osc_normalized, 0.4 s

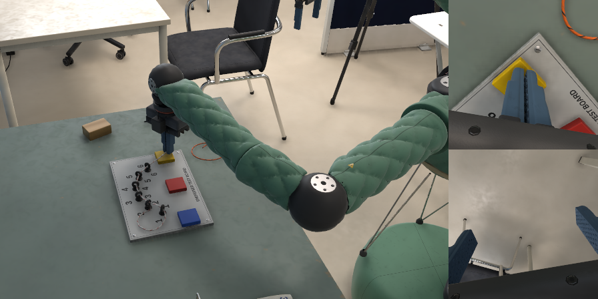R 641 12 991, 0 0 -100, 0 100 0, 110. L 663 681 836, 0 0 -100, -100 0 0, 2. Camera -138 1547 1724, 46 -65 -60, -80 -60 4

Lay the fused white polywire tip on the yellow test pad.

[0.000, 0.000, 0.000, 0.000, 0.000, 0.000, -1.00, -0.001, -0.021, -0.008, 0.005, 0.004, 0.000, 1.00]
